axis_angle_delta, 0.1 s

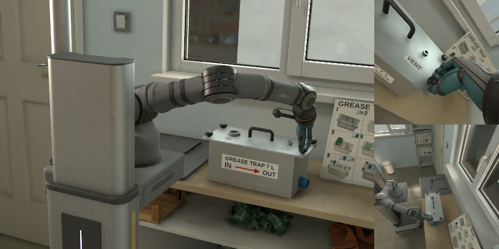R 415 -401 173, -1 0 -100, 100 -7 -1, 20, tips 12 23 104, 18 56 105, 3 56 104. Base. Camera -1167 -706 692, 88 39 -28, 42 -91 3

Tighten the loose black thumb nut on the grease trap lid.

position: 0.0 0.1 -0.1; rotation: 0.00 0.00 -1.00 27.5; gripper: 0.5; thumb: 0.3 1.8 -0.6; index: 0.0 -1.0 -0.3; middle: 0.0 -0.3 -0.2
base: 0.0 0.0 0.0
